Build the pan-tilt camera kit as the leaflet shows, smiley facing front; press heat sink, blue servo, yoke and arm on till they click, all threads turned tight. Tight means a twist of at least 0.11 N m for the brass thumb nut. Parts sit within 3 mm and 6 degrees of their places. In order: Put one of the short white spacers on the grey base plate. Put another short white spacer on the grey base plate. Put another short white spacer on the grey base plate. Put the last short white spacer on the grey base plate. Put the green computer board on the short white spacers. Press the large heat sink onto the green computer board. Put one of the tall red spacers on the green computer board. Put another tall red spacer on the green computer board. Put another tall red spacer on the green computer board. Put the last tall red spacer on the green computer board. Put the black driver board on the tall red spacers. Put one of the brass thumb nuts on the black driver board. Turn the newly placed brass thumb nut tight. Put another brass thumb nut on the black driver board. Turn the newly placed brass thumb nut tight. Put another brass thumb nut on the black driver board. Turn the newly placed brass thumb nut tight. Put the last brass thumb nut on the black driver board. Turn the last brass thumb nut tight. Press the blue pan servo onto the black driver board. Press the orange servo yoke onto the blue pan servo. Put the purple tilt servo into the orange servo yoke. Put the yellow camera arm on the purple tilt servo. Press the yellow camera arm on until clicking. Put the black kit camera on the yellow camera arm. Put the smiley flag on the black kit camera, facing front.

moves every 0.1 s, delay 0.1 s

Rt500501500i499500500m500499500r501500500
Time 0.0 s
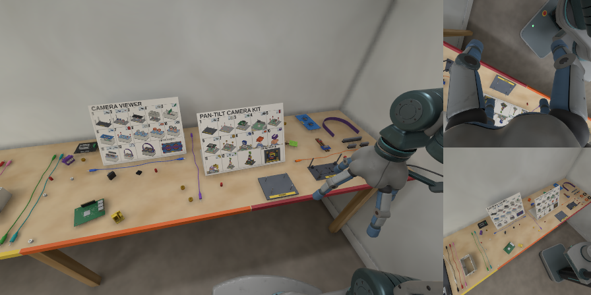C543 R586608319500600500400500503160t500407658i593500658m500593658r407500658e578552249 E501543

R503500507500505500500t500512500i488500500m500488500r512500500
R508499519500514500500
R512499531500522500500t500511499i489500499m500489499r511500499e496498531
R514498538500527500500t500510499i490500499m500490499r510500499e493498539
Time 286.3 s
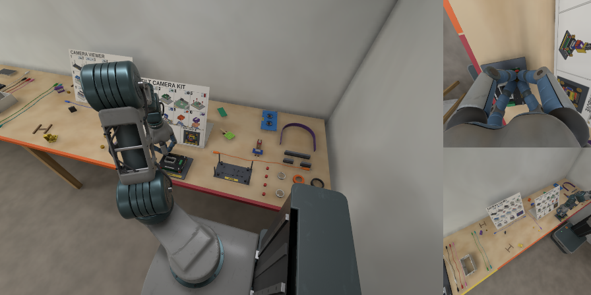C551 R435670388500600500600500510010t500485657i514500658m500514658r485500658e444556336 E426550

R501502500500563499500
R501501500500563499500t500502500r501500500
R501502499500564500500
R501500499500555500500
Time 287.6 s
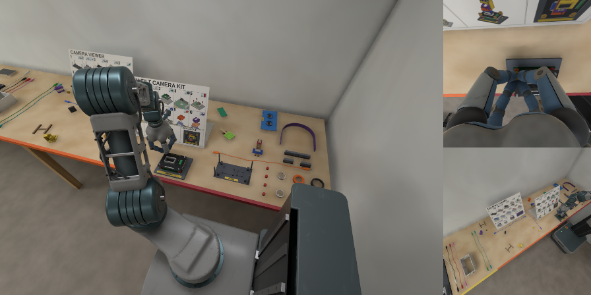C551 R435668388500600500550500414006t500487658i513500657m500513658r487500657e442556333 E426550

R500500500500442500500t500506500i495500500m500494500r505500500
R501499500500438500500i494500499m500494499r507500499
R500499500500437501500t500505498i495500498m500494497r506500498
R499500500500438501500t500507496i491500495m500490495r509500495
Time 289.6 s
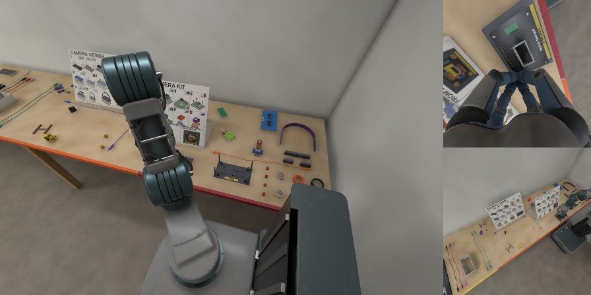C551 R435668388500600500403500476001t500490659i511500658m500510659r489500659e455553340 E426550

R500500500500438500500
R500500500500438500500i494500496
R500500500500438501500r506500496
R500500500500440501500
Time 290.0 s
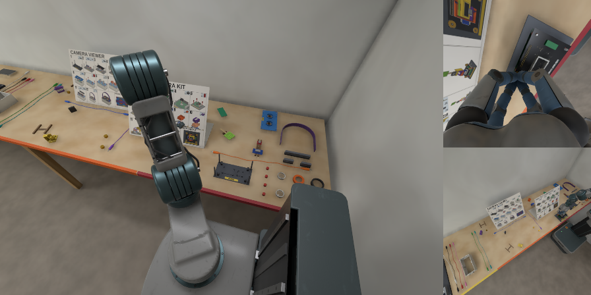C551 R435668388500600500448500414001t500490658i511500658m500510659r489500659e458553341 E426550

R501506500500458500500i494500497m500493496
R500512500500482500500t500504497
R500511500500496500500
R500509500t500512493i482500490m500482489r518500490
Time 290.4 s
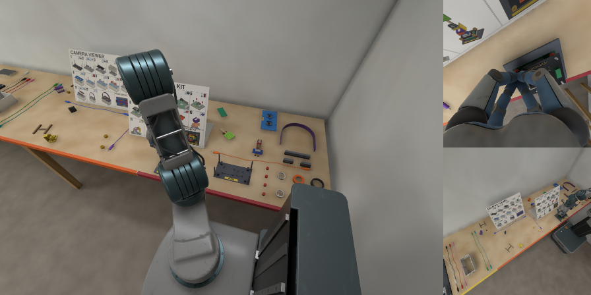C550 R435670388500600500506500400000t500490658i512500658m500510658r488500658e459554343 E426550

Rt500523486i467500477m500467477r533500477
Rt500530479i458500465m500458464r543500465
Rt500530479
R500508500500504500500i459500466
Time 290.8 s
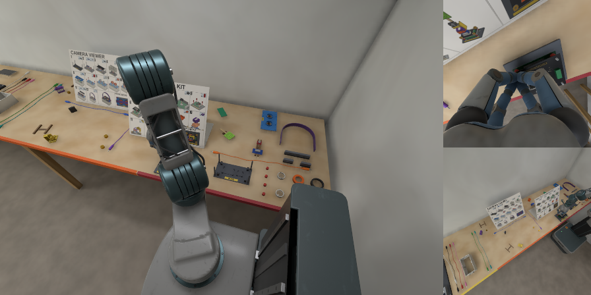C550 R435670388500600500507500400000t500491657i509500657m500509657r490500657e459554343 E426550

R500508501500512500500t500530479m500458465
R500508501500522499500
R500508501499532499500
R500508501500541499500t500531479i458500466r543500465
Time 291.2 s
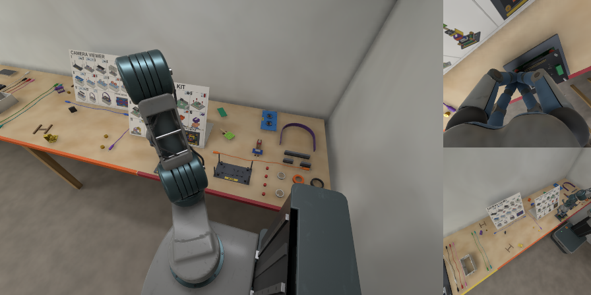C550 R435670388500600500486500401000t500491657i509500657m500508657r490500657e458554343 E426550

R500508501500548500500
R500508501500552499500
R500509501499554499500i458500464
R500509501499555499500
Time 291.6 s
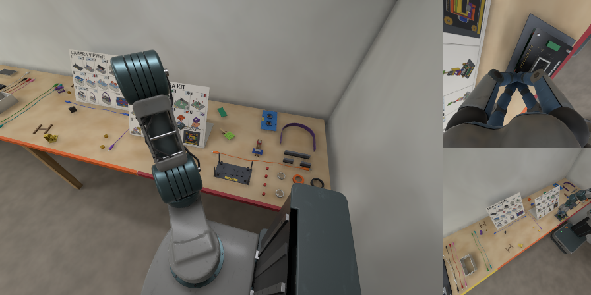C550 R435670388499600500427500432000t500491658i509500658m500509658r490500658e456554342 E426550

R501509501500555499500
R501509501500555499500
R501509501500554499500
R501509501499554500500m500458464
